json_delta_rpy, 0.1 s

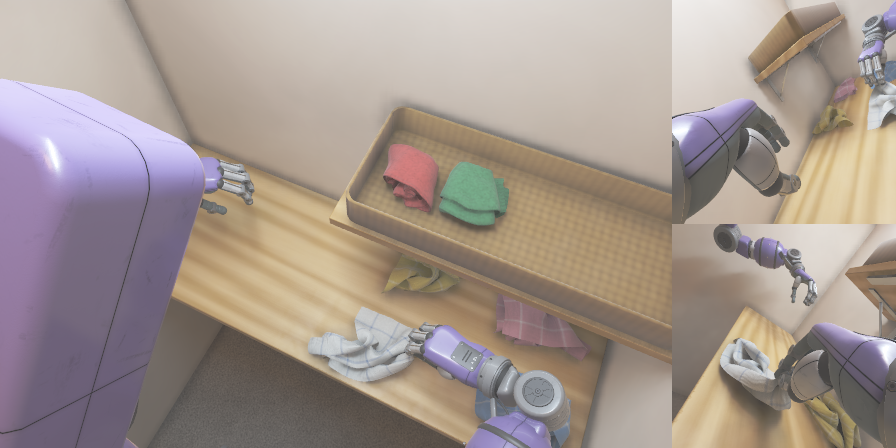R 383 -199 872, 10 46 -88, 18 86 47, 0, tips 15 51 120, 22 59 126, 5 53 124, -12 52 122. L 457 196 993, 25 -34 -91, -55 72 -42, 42, tips 15 -19 124, 21 -75 126, 4 -75 126, -13 -75 122. Base. Camera 132 -212 1748, 42 26 -87, 44 -90 -5

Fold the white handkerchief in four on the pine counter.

{"right": {"position": {"x": 0.1, "y": 14.0, "z": 4.5}, "rotation": {"roll": 0.0, "pitch": 0.0, "yaw": -1.5}}, "left": {"position": {"x": -0.4, "y": 2.0, "z": -1.0}, "grip": 0.44}}
